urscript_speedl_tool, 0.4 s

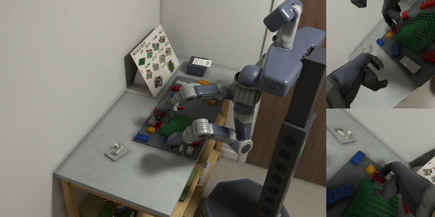R 36 1200 1423, -1 100 0, -92 -1 40, 39, tips 15 20 124, 23 74 125, 6 74 125, -10 40 66, -21 39 59. L 99 1188 1197, 0 100 0, 83 0 -55, 40, tips 15 -19 124, 24 -74 125, 6 -74 125, -10 -40 66, -21 -39 59. Base. Camera 1269, 2 62 79, 100 -3 0

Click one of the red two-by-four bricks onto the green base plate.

speedl(in_tool([-0.013, 0.007, -0.003, 0.00, 0.00, 0.00]), a=5) # right
rq_move(150) # right
set_thumb([0.000, 0.000, 0.000]) # right
set_index([0.000, 0.000, 0.000]) # right
set_middle([0.000, 0.000, 0.000]) # right
set_ring([0.000, 0.000, 0.000]) # right
set_little([0.000, 0.000, 0.000]) # right
speedl(in_tool([0.000, 0.000, 0.000, 0.00, 0.00, 0.00]), a=5) # left
rq_move(150) # left
set_thumb([0.000, 0.000, 0.000]) # left
set_index([0.000, 0.000, 0.000]) # left
set_middle([0.000, 0.000, 0.000]) # left
set_ring([0.000, 0.000, 0.000]) # left
set_little([0.000, 0.000, 0.000]) # left
set_base([0.000, 0.000, 0.000])
